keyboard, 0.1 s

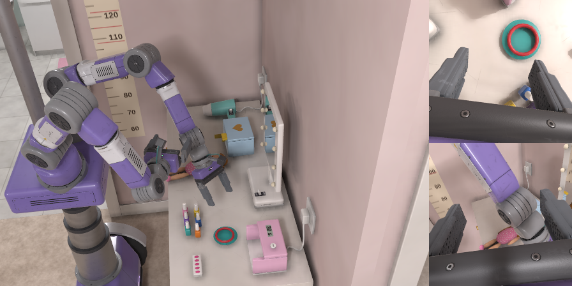R -175 891 1136, 22 7 97, 98 -2 -22, 94. L -45 1161 1169, 37 87 -33, -70 3 -71, 77. Camera 1290, -3 62 78, 100 5 0

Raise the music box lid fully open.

L> a2 r2 w24 q3 l1 x21
